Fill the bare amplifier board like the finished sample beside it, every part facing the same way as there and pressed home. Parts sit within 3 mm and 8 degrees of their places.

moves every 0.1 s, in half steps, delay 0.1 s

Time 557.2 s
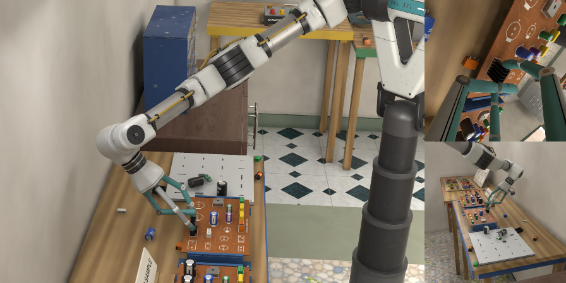C527 R491746612562578495578438491042t500535675i522508702m479510702e518658666

R512492502
hold
hold
hold
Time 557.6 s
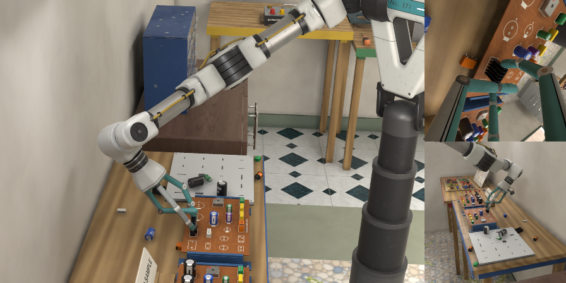C527 R492745612562579495578438490040t500535675i521505702m478507702e518659670

Rt500494504i513508500m490506500
Ri515509500m485509500
Rm485509500
Rt500499501i505504499m494505499
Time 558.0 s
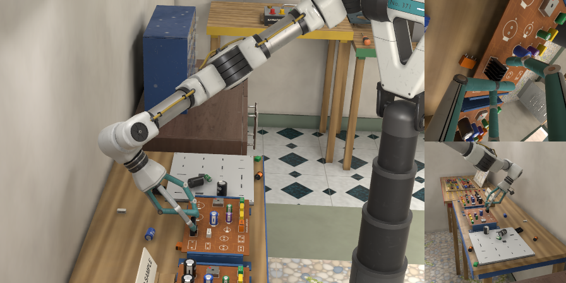C527 R492745612562578495578438490053t500530679i532512702m468514702e518660670

Ri496501498m505500498
Ri493501498m508499498
Ri494501499m506499499
hold
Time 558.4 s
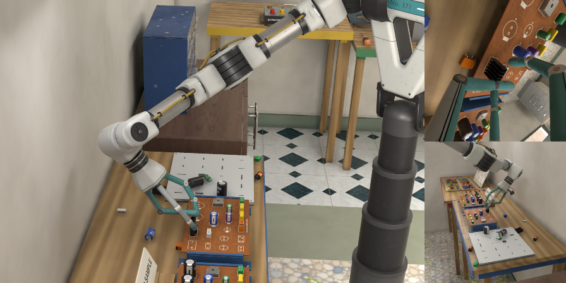C527 R492745612562578495578438490051t500529680i530515700m471515700e518660670

Rm502500500
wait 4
R505496503
hold
hold
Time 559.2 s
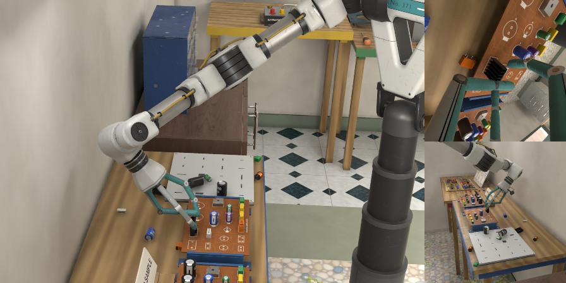C527 R492745612562578495578438490049t500529680i528515700m473515700e518660670

R506498501
R506498501
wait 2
R505478507498500503500
R506462517495498509500
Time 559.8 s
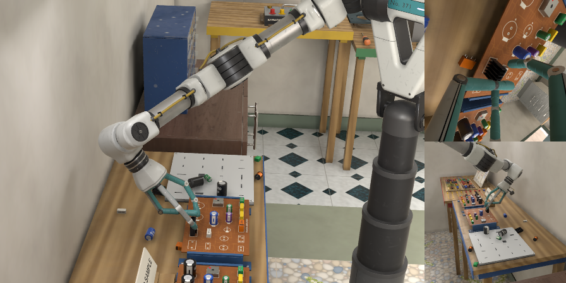C527 R492745612562579495578438491049t500529680i528515700m473515700e518660671

R508454534488494521500e486508626
R513456546483492530500
R517462560478488538500
R519466575475486548500
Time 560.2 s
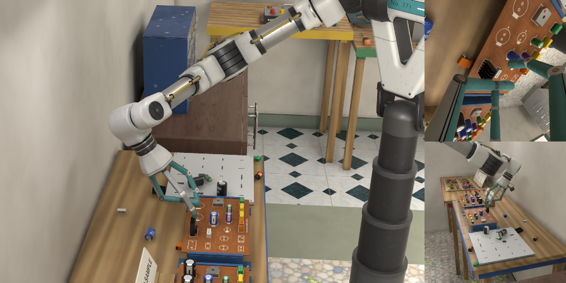C527 R492739618551586491586449497049t500529680i527515700m473515700e516661689

R522470591473482556500
R524474603473480560500
R526482609474478561500
R526488612476478562500
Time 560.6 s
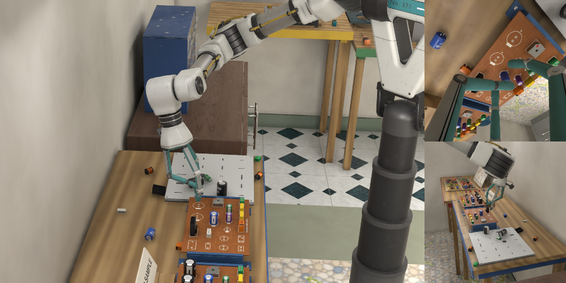C527 R493736633521596481597480511049t500529680i527515700m473515700e520658723

R526494609479478562500
R524498603483480559500
R525502594486480557500
R523506582488482550500
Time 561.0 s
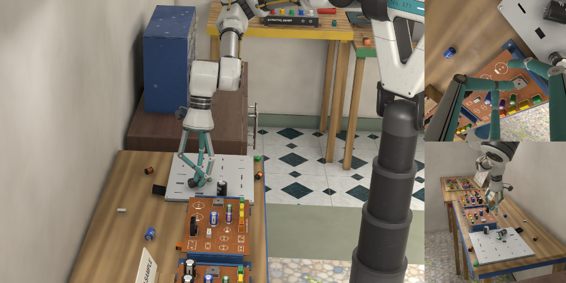C527 R493736652488595472596519523049t500529680i527515700m473515700e528638752

R522508570490484545500
R522510563492484539500
R522516563493486540500
R519520564494486543500
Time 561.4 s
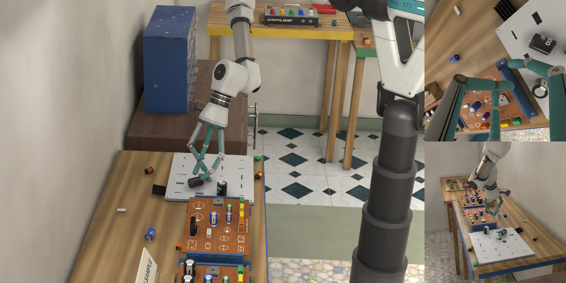C527 R494737664466587465585544529049t500529680i527515700m473515700e530619760

R518526565495486545500
R516528564494486547500
R517532560495486550500
R515536550496488544500
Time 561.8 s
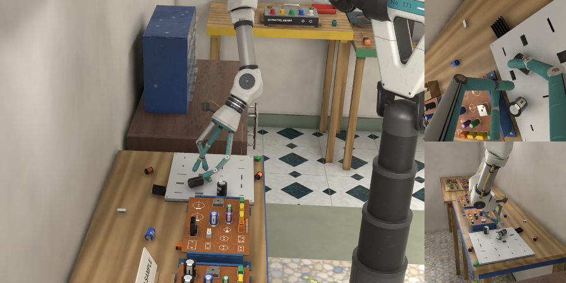C527 R495741676447575460568565534049t500529680i527515700m473515700e531616761

R514538536496492535500
R510530524497496521500
R506518510
R503506502500500504500
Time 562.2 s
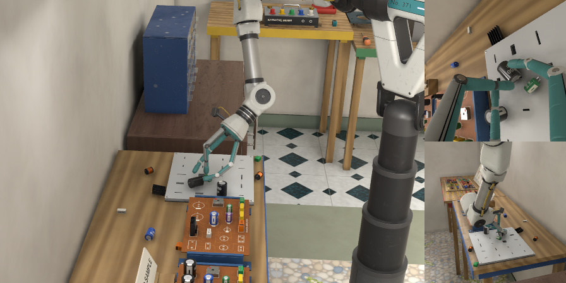C527 R496747682436563456553577535049t500529680i527515700m473515700e535626763

R501500498
hold
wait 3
R499496497
R498498496
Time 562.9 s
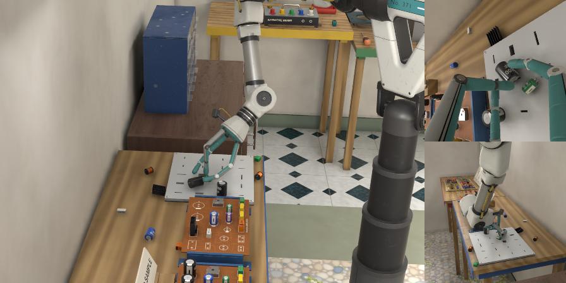C527 R496747682435563456552578535049t500529680i527515700m473515700e536628763

hold
hold
hold
R503488502498502503500
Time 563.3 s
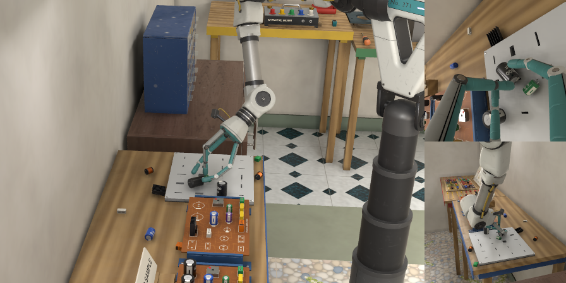C527 R496747682435563456552578535049t500529680i527515700m473515700e535628763

R507486504496506507500
R510506506495508509500
R514532508495510509500
R511542504496506507500
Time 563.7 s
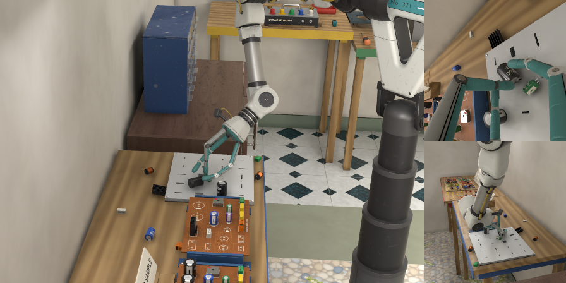C527 R496747683432559457550580532049t500529680i527515700m473515700e536629764

R508536502
R503522499
R503512499
Rt500501499
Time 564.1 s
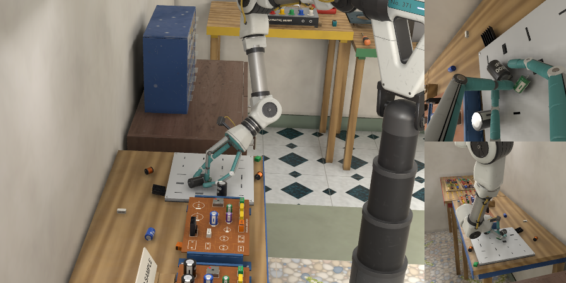C527 R497753683430557458549582530048t500528681i527515700m473515700e540638764

Rt500504497
hold
hold
hold
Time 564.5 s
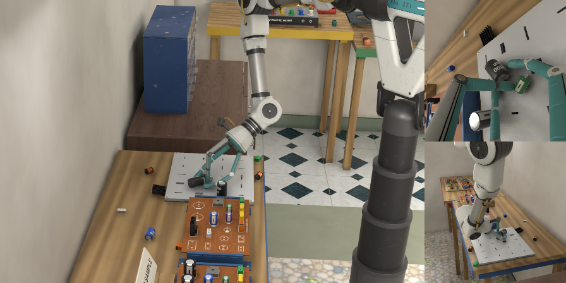C527 R497753683430557458549582530049t500531679i527515700m473515700e540638764

Rt500500501i492496499m508496500
Rt500499501i487493501m513493501
Rt500498501i487493501m513492501
Ri487493500m514492499
Ri484492498m517492498
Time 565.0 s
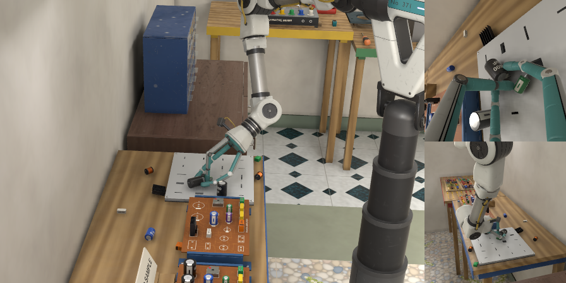C527 R497754683430557458549582530036t500529680i519510702m481510702e540638764

Rt500501500i482493497m518493497
Ri482496496m517496496
Ri482498496m517498496
hold
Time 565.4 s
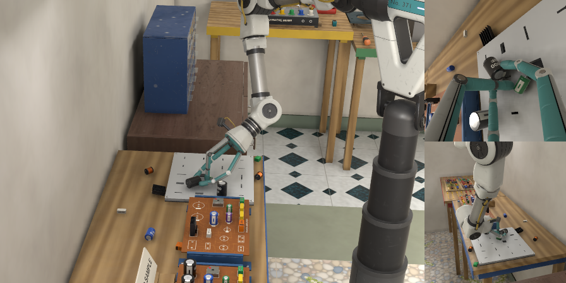C527 R497754684430557458549582530032t500529680i519506703m482505703e540638764

hold
R502484492491508492500
R501472487480516482500
R500462475467528470500
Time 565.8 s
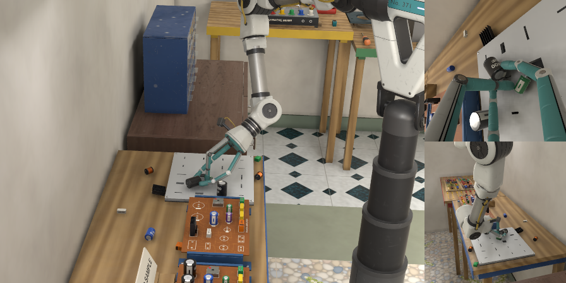C527 R497753683430557458550582528033t500530680i519507704m482505703e540638764

R500458463455538458500
R499456449444548445500
R500458436439554438500
R498460426436560434500
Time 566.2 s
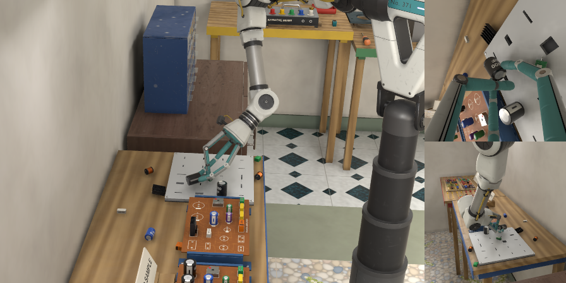C527 R497747678435562457570571497033t500530680i519507704m482505703e537632764

R500464419437564432500
R500470415440566432500
R501474413443566431500
R499478412445568430500
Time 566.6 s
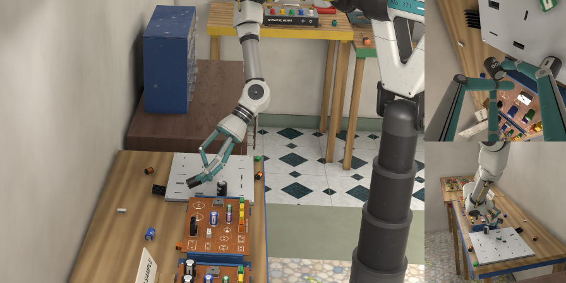C527 R497742665445570454580530448033t500530680i519507704m482505703e535629763

R499480412449570432500e498536487
R501484413453572429500e498546483
R500486415455572429500
R500492419456574427500
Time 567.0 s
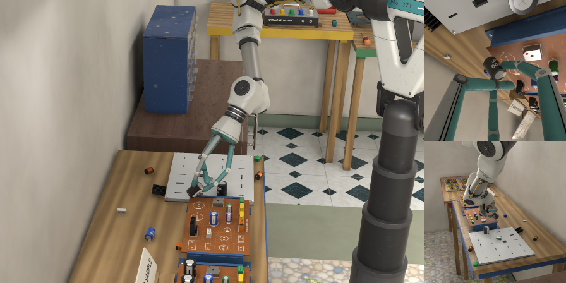C527 R497739650456576452553479418033t500530680i519507704m482505703e535636760

R500494427460574429500
R501498438467570433500
R501500450473562441500
R502502464481550452500
